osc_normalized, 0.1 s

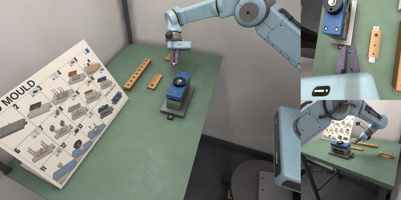R 653 -77 111, -22 70 -68, 95 31 1, 9. Camera 440 576 570, 33 -62 -71, -91 -41 -6

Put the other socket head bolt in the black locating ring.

[-0.076, 0.113, 0.060, 0.193, 0.054, -0.043, 0.99]
